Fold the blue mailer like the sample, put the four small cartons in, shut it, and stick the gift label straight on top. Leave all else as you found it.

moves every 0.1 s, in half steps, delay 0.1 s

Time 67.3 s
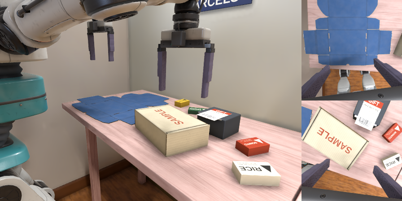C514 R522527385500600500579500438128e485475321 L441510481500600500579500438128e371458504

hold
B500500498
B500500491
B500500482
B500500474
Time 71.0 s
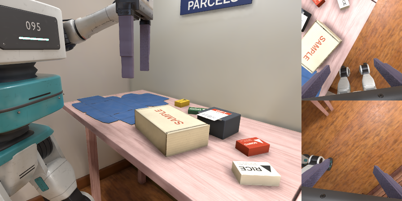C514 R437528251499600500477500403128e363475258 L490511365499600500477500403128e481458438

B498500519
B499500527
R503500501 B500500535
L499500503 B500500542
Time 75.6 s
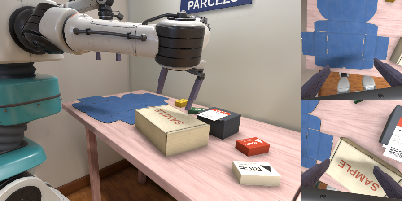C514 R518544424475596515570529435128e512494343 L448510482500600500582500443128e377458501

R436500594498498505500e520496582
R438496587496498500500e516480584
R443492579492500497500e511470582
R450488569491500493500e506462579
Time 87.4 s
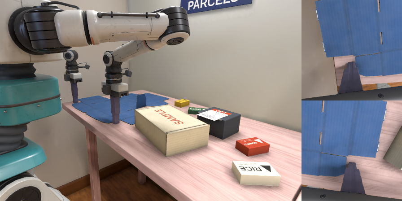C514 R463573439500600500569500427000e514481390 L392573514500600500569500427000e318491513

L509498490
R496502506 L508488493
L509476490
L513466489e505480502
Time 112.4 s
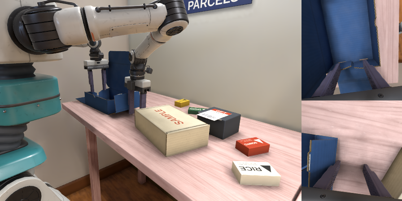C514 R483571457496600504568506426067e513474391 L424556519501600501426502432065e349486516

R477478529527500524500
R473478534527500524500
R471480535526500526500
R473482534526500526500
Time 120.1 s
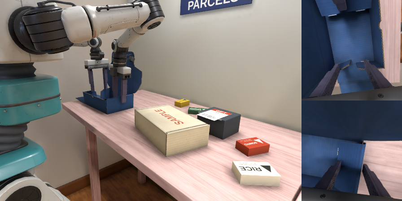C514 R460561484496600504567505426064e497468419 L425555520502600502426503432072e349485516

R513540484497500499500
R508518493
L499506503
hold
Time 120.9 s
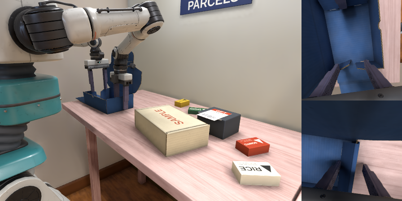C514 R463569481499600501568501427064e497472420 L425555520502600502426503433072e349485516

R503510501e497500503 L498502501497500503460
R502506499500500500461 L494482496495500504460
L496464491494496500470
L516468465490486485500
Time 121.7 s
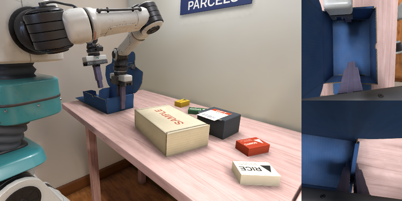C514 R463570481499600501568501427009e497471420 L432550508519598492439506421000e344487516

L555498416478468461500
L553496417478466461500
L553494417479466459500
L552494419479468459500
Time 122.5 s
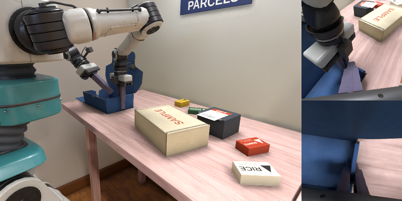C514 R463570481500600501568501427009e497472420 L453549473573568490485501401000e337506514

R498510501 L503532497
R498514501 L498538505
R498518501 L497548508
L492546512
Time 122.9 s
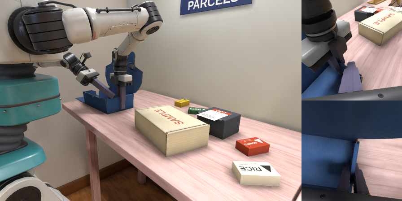C514 R463570481500600501568501427009e496472421 L455552469578562489486500401000e336513511

L492546512
hold
hold
hold
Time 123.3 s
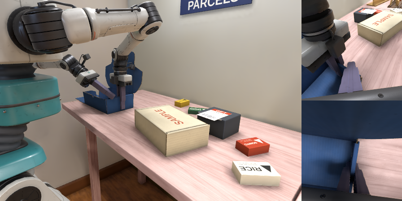C514 R463570481500600501568500427009e496472421 L456553469579560489486501401000e336514511

L491544514
R498514501501500502503 L491548514
L491550514
hold
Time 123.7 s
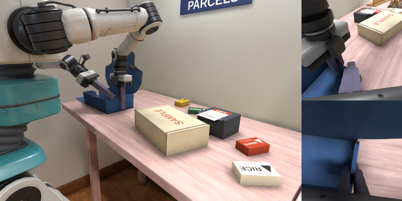C514 R463571481500600500568500427009e496472421 L456553469580560489486501401000e335514511

L489552515
R501506502 L491552514
hold
hold
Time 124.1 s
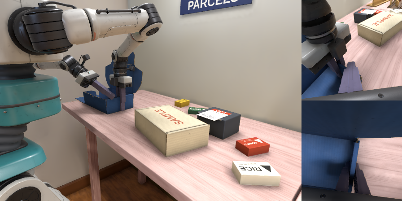C514 R463572480500600501568501427012e496473421 L456553469580559489486501401000e335515511

R501500504
hold
hold
hold
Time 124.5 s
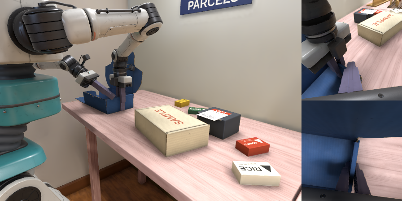C514 R463572480500600501568501427012e497473421 L456553469580559489486501401000e335515511

L491554514
L491556514
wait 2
R503504503498500501495 L491526514
L490496517498494518500e513470512
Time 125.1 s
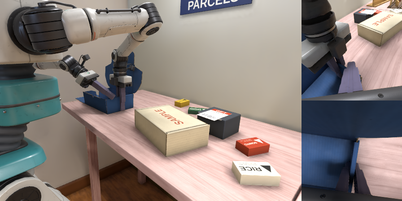C514 R463572480499600501568501427012e497473421 L456553469580559489486501401000e335515511

R503502501500500500500 L481474529498490518500e509452516
L474464543498486518500
L458478562493478526500
L443498585490470534500
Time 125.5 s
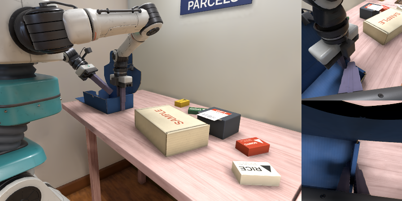C514 R463572481499600500568501427009e496473421 L451548476572569494495497400000e336507513

R504502494 L436506592489466537500
R512502487 L434508593488464539500
R528502472 L435508590488464539500
R538502461 L435506590490466539500e500468504
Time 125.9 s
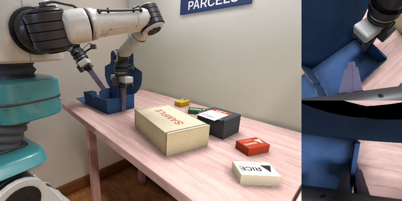C514 R465572478499600500568501427009e498472420 L437549496550586503523490403000e331498515

R542502455 L434506589489466537500e501470504
R541502456 L433508587489466537500e508476503
R535502463 L439518585490468534500e514482503
R528502472 L444528582493472531500
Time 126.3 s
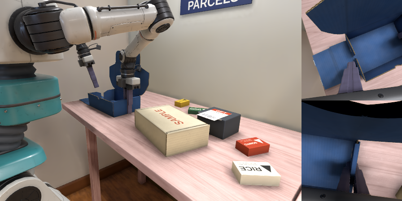C514 R474572469499600501568501427009e504471410 L422550516524597504549491413000e331492516

R519502482 L449540578495478526500
R511502489 L456552573495482519500
L462564571496482517500
R502502499 L466562565498486516500
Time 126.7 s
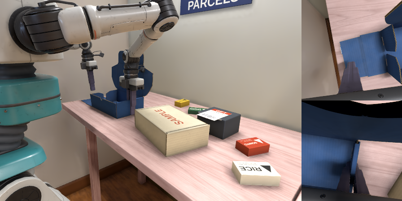C514 R477572465499600501568501427009e507471405 L412560533506600501564497423000e334492516

L478540541499492509500
hold
hold
hold
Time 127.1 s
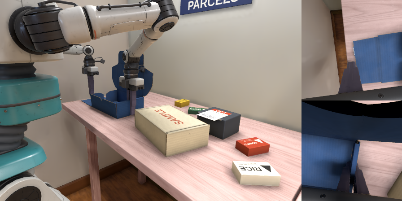C514 R477572465499600500568501427009e507471405 L408567540500600499568500427000e337495516

hold
hold
L501518502
L500536504
L500536504500502500500
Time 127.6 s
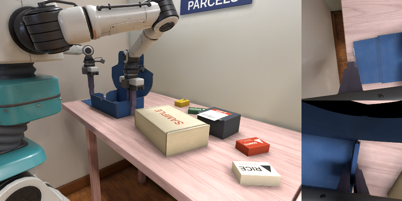C514 R477572465499600500568501427009e507471405 L408568540500600500568500427000e337496516

L501522502
L506510493
L511504489
L511502489
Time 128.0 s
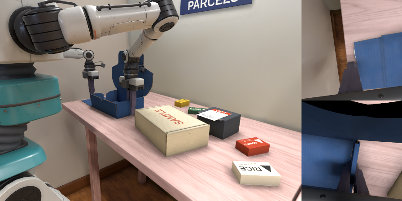C514 R477572465499600500568501427009e507471405 L408573540500600500568500426000e337498515

L508502493
R500502500 L506500493
L506498493497500499500
L506492493494500496500
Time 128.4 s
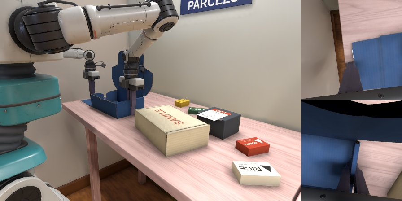C514 R477572465499600500568500427009e507471405 L409573539499600501568501426000e338498515

L506486493489500489500
L506480493483500483500
L508478493474500478500
L509474490473500474500e476500499
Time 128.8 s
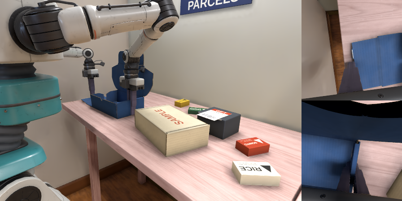C514 R478572465500600500568500427009e507471404 L409571539506600493568491427000e336498515

L513472489473500474500
L516472485475502475500
L522472479479502478500
L533472463487500488500
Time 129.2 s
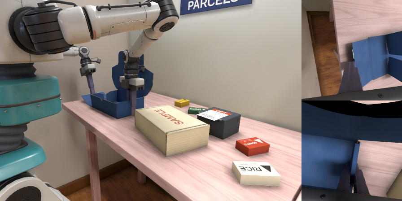C514 R478572465500600500568500427009e507471404 L411565537523594474564465431000e331499515

L547474449
L552470443
L548470448
L530482467
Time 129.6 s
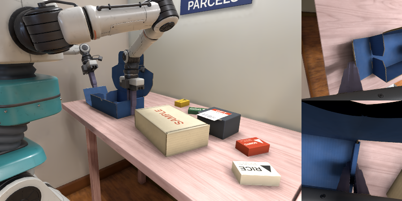C514 R478572465500600500568500427009e507471405 L419559528528591470562459433000e333499515

L512494487
hold
hold
hold
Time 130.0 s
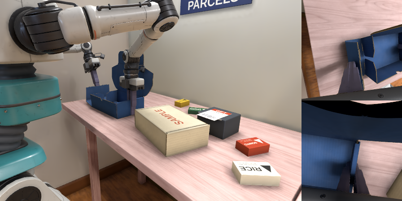C514 R478572465500600500568500427009e507471404 L423556524528591469562459433000e335498515

L502498499499500498540
L503498497499500498540
L508496493500500500540
L512496487498500501540
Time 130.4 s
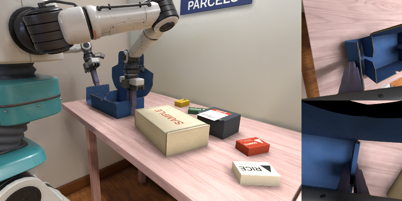C514 R478572465500600500568500427009e507471404 L423556524529591469562458433006e335498515

L519496482497500497536e507494502
L523496476493500494500
L526500473493500494500
L526504473493500494500
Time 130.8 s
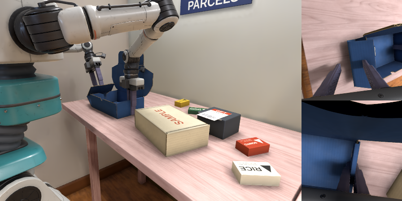C514 R478572465500600500568500427009e507471405 L427554520531589467561455434063e336498515

L517504483
hold
hold
L500502500
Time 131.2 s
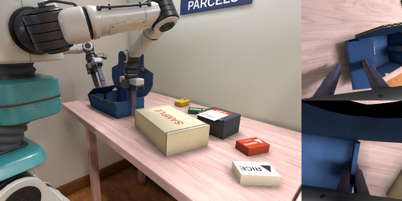C514 R478572465500600500568500427009e507471405 L430555516533587464559451436064e337499515

L503504497
L513506484503500501500
L528510472504500505500
L532510466511500511500
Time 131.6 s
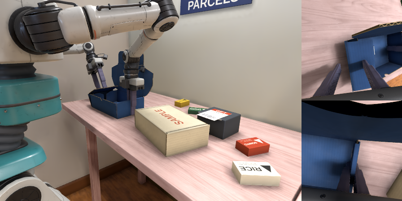C514 R478572465500600500568500427009e507471405 L432555514533588465560452435064e338500515

L531506468517500517500
L531506468523500521500
L529512469525500525500
L518516480527500524500
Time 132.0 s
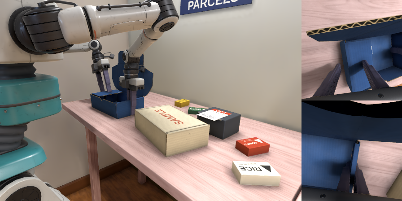C514 R478572465500600500568500427009e507471405 L439557506520595478565470430064e349497515

L505522496527500524500
L494526507524500523500
L488528513520500518500e531490492
L486538519511500511500e509502496
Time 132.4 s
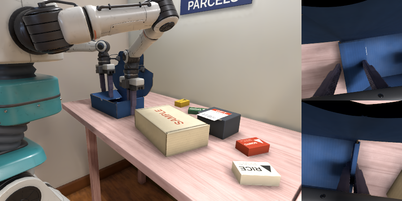C514 R478572465500600500568500427009e507471405 L440562505503600497568496427064e362493513

L484546519e494512500
L488534513e492514501
hold
hold
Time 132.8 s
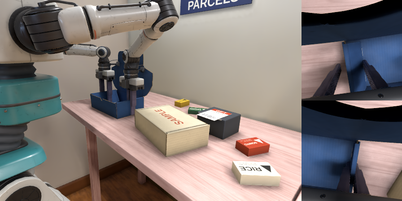C514 R477572465500600500568500427009e507471405 L437569509500600499568500427064e363494513

hold
R500500500503500501515 L498506501500500500460
R500498500 L497510503500500500460
R500496500 L497510503503500501460
R501494502 L499508503503500501460
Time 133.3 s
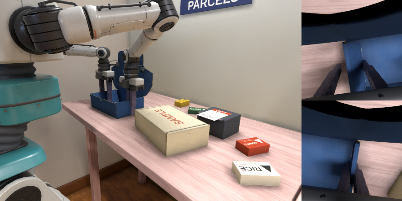C514 R477572465499600500568501427013e507471405 L437570509500600499568499427053e362495513

R502488499 L500504500500500500476
R500476500e498482494
R502446499e497468488
R500416500e498460479
